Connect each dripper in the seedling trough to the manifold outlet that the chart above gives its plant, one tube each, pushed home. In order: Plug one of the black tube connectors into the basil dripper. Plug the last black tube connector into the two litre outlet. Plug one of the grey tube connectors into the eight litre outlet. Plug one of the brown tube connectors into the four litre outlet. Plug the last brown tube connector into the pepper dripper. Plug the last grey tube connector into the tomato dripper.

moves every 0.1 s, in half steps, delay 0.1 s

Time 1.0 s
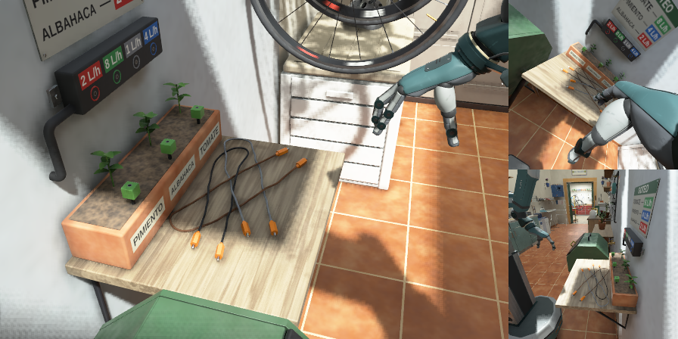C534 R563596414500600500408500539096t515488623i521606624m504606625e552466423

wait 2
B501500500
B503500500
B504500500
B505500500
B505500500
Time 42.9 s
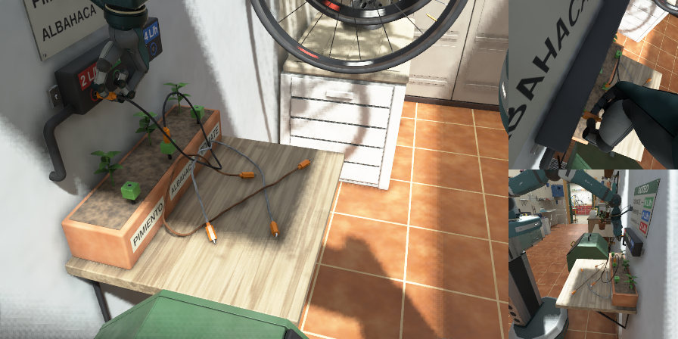C534 R436586428453575454537565567001t517534606i519555608m507545563e533493415

R485496504
R485498504
R482498504
R482496504
R482496504
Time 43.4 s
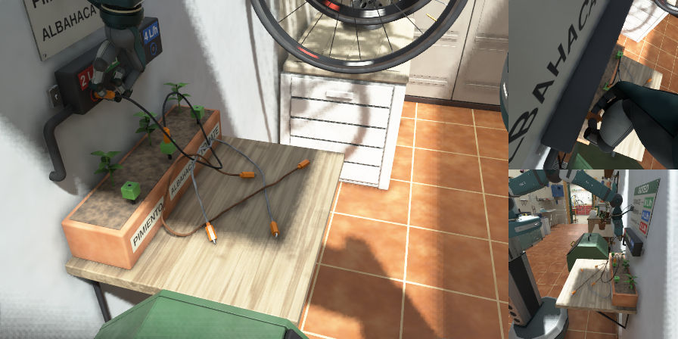C534 R434585428453575454537565567000t516535605i519555608m507545562e532495415

hold
hold
hold
hold
hold
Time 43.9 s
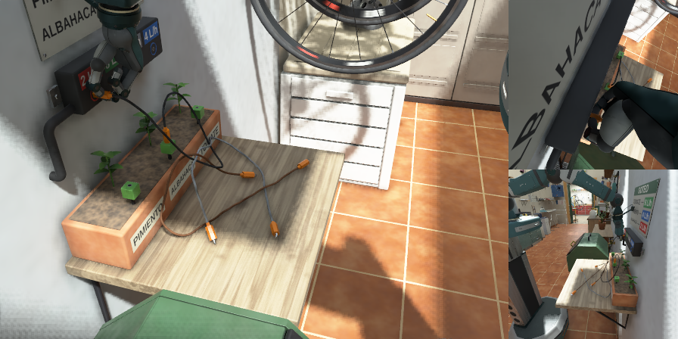C534 R434586428453575454537565567000t515535605i519555608m507545562e532496415

hold
R488496504
hold
hold
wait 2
R492498503t505511493
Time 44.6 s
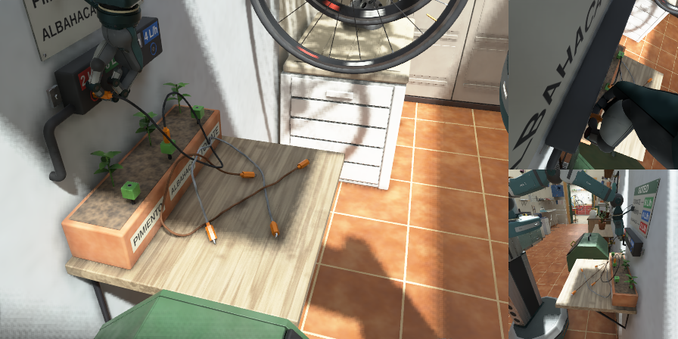C534 R434586428453575454537565567000t515535605i519555608m507545562e531496415

R497498502500500500500
R501498502
R504500502
hold
hold
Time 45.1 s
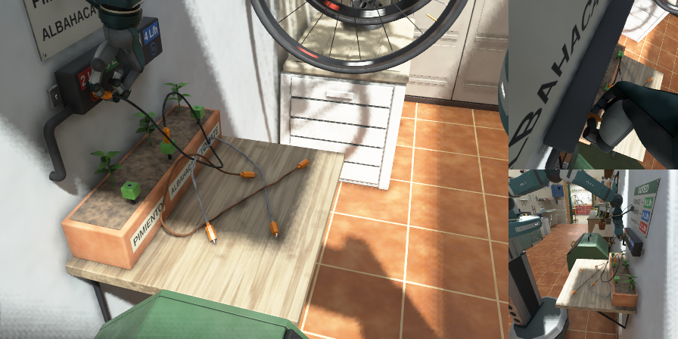C534 R434586428453575454537565567000t517534606i519555608m507545562e532495415

R501500502t503510496i503486491
Rt501503498i501495497
Rt500499500i500501500
Rt500497501i500503500
Rt500495501i499504499
Rt499489500i498514499m500499505
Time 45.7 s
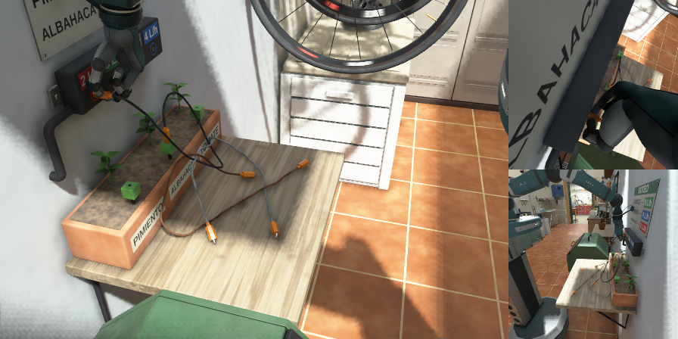C534 R435586428453575454537565567004t516532607i518558609m507545562e532495415

Rt500488499m500498507
Rt500495499i499508499m500498508
Rt501501500m500500506
Ri500499500m500501505
hold
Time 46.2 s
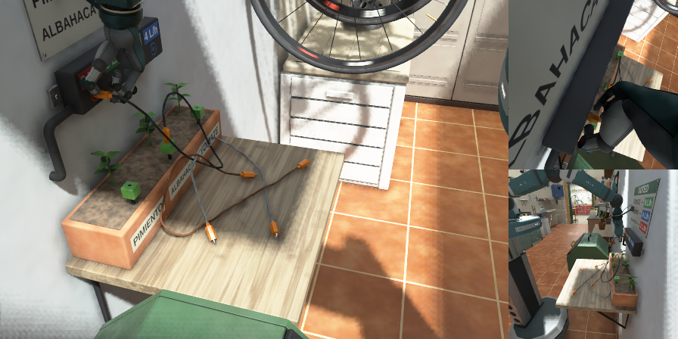C534 R435586428453575454537565567018t517523607i517570607m507543572e532495415

Rt500501500
R504496502
R516482508500502500500
R533468513
R549464510502492503500
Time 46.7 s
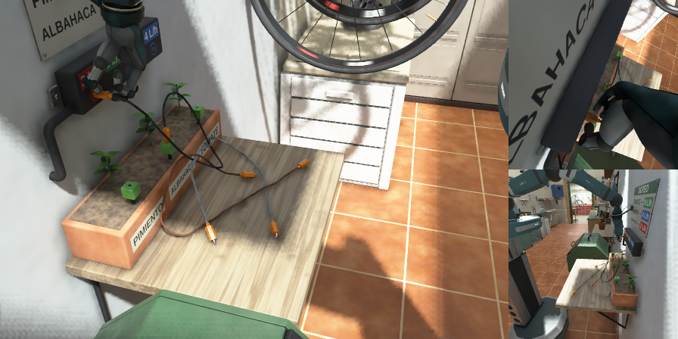C534 R437583430452575454538565566016t517525607i517569608m507544574e535489415

R557468501505482504500
R559476495506472505500
R555484490508466504500
R544498491509466505500
R529512492509466505500
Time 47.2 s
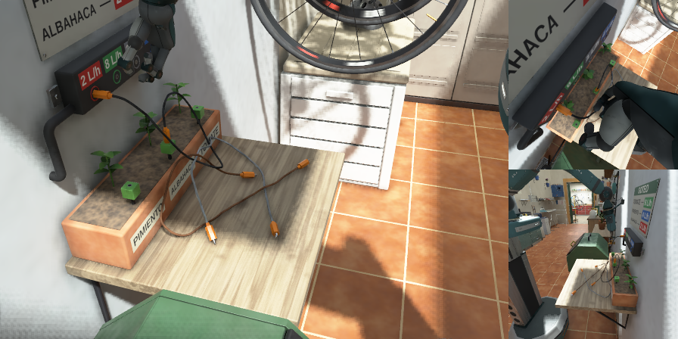C534 R452577429460576449519562576016t517525607i517569608m507544574e545473415

R518520494511464504500
R514524495511464504500
R511524494512466506500
R512524493512466506500
R512524493512466506500
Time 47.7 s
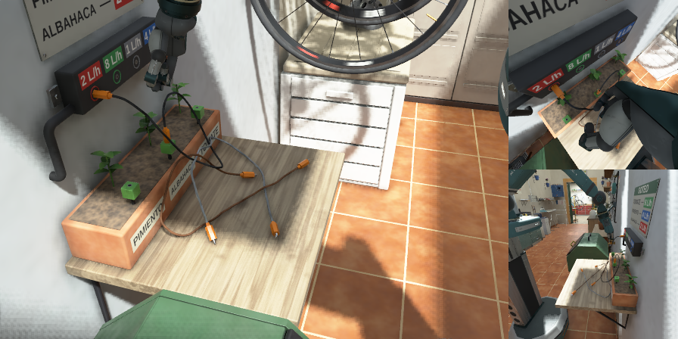C534 R457583427473579445489554584016t517525607i517569608m507544574e546472415

R512526493512466506500
R512526493514466505500
R512524493514468505500
R514524492514468505500
R512524493514466505500
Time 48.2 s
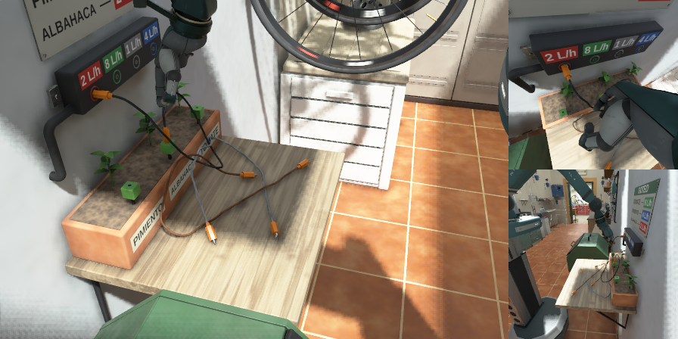C534 R461590425486585449460542581016t517525607i517569608m507544574e545473414

R512524493514466505500
R512524493514468505500
R514524492515468506500
R513522490516468505500
R513522490515468503500
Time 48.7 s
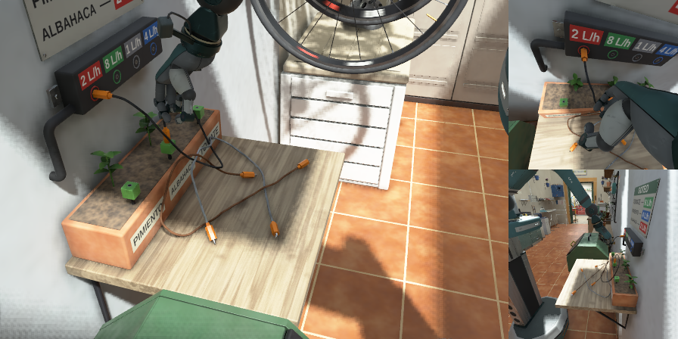C534 R465597423497591459434529570016t517525607i517569608m507544574e544474414

R513524490516468505500
R513524490516468505500
R513524490518468504500
R514524492518468504500
R513524490518468504500
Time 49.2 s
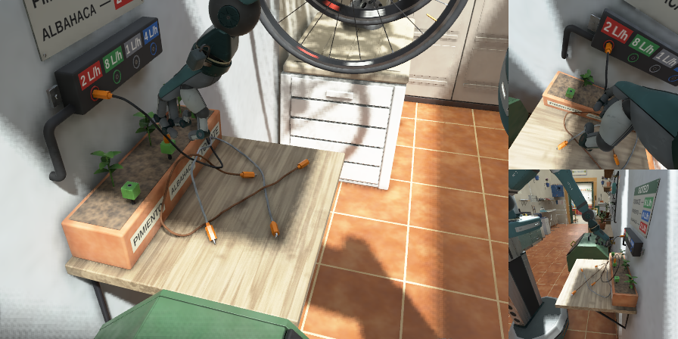C534 R469603422504597475415516550016t517525607i517569608m507544574e542476413

R513526490518468504500
R513532490518470504500
R514542492518470504500
R513554490519470505500
R513570490519470505500
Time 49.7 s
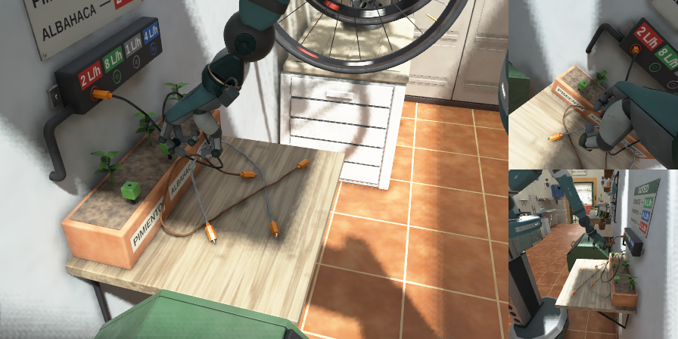C534 R472613420505600494403506525016t517525607i517569608m507544574e538482412

R511584491521470504500
R508592491519472505500
R508592491518474504500
R508574494514480502500
R506552498510488503500
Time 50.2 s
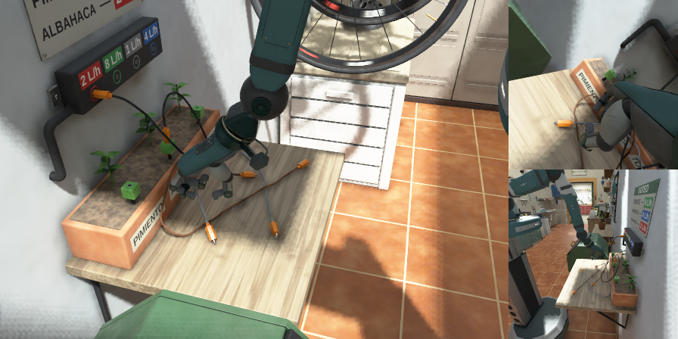C534 R475636418501599512400501499016t517525607i517569608m507544574e529500412

R503526498504494502500
R502508499
hold
hold
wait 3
R499510496506492501500
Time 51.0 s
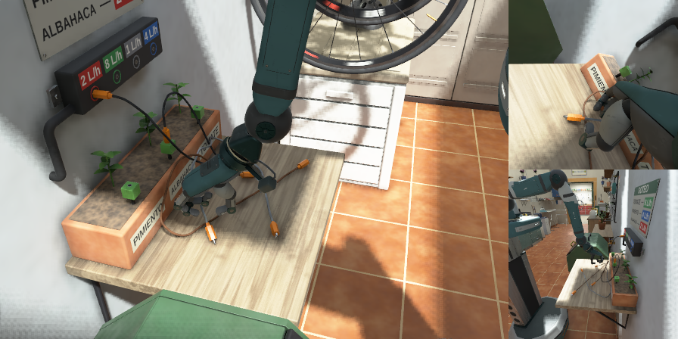C534 R475641418499599515400500495016t517525607i517569608m507544574e528503412

R501522492508486501500
R501528492508486501500
R501530494507488502500
R502530496504494502500
R500526497
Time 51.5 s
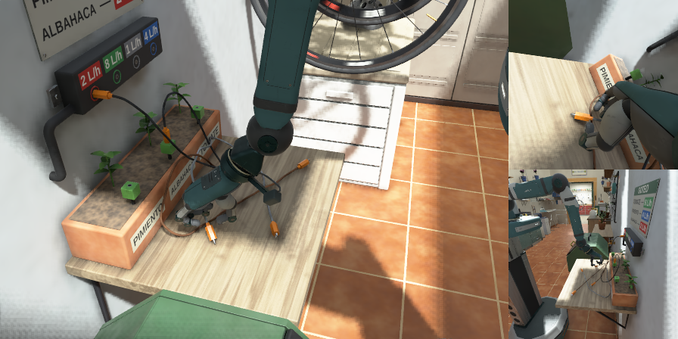C534 R475647417497598522401500485016t517525607i517569608m507544574e526510410

R499516498
R500506500
hold
hold
Rt501504500i501495500
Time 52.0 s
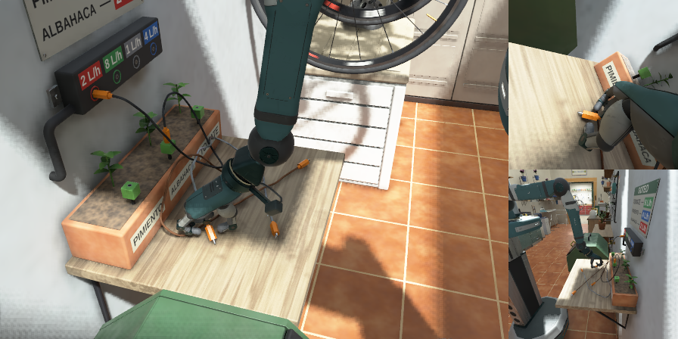C534 R475650417496598522401500485016t517525607i517569608m507544574e526512410

R500500500
Ri501495500
Rt500503500i500495500
Ri500495500
Rt500502500i500495500
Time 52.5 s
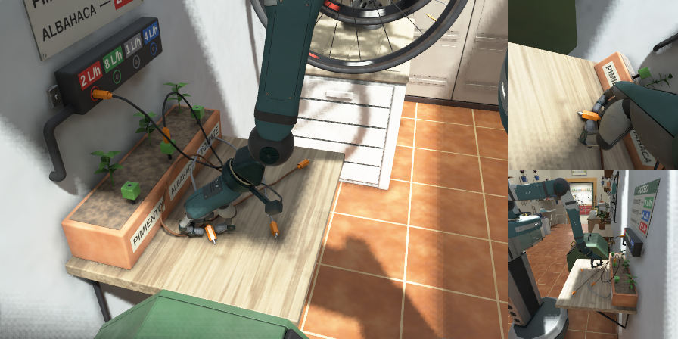C534 R475650417496598522401500485008t518529607i518562608m507544574e526512410

Rt500503500i501495500
Rt500503500i501495500
Rt500499499i500499499
Rt500502498i500498498m500500499
Rt501506497i501494497m500500497
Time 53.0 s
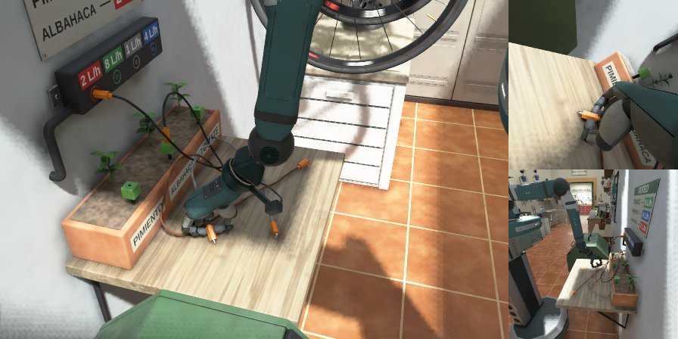C534 R475650417496598522401500485005t517531607i518558608m507544574e526512410

Rt501508497i502492497
Ri501493497m500500497
Rt501507497i501493497m500500497
Rm500500497
Rm500500497
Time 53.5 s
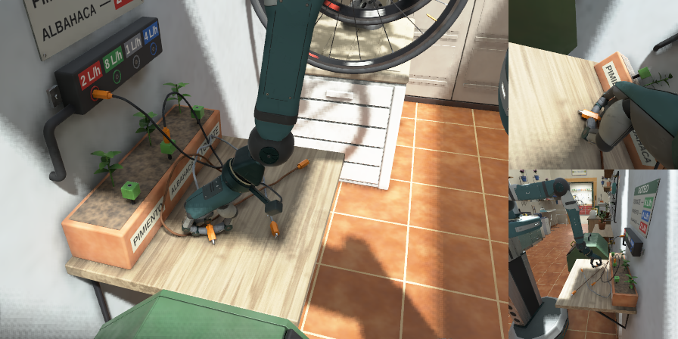C534 R475650417496598522401500485001t518533606i519556607m507544569e526512410

Rm500500497
R500498500t500508496i501492496m500500497
R500486500t501511494i502490494m500500497
R500474503i502489494m500500497
R497462510t501512494i502488494m500501498
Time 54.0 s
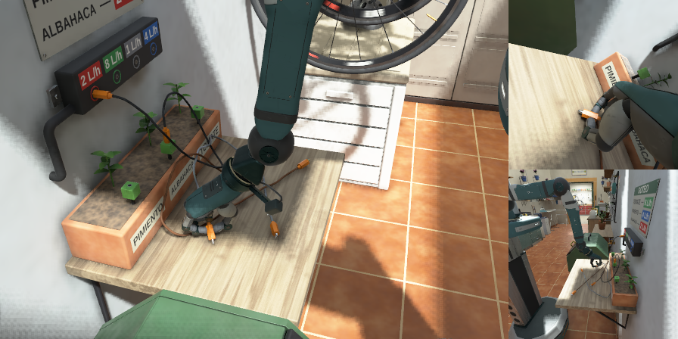C534 R475648417496597522401499485001t518534606i519556607m507544565e526510410

R494452515502502499500
R490442520500504500500m500501499
R488438524500504500500
R490446523500504500500
R495460516
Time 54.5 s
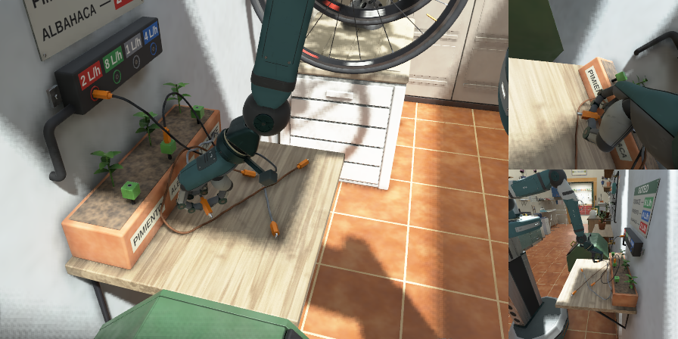C534 R473634421497597522401499487001t517534607i522555608m507545563e531497413

R497480510
hold
R498500501
Rt504512493
R500498500499502498500
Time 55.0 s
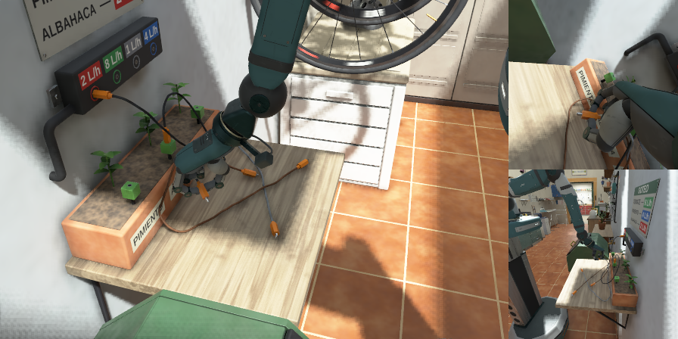C534 R472630423497597523401500488001t517534607i522555608m507545563e531495413

R498490504493510498500
R493478508488518497500
R491470512483524498500
R491466512480528498500
R490464513479530496500
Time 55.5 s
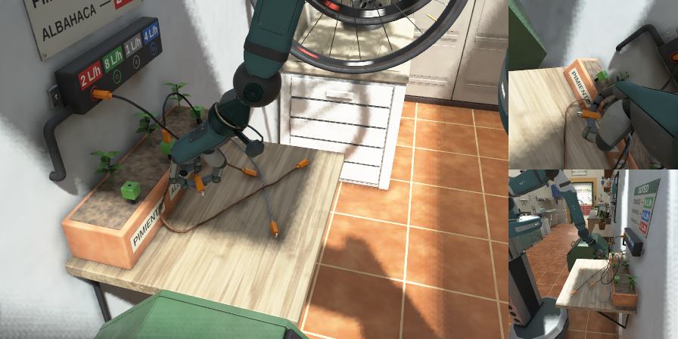C534 R471625424501599512400501503001t518534607i523555608m507545563e534491414

R490464513479532496500
R490464513480532498500
R491464515480532498500
R491464515480532498500
R491464515482532496500
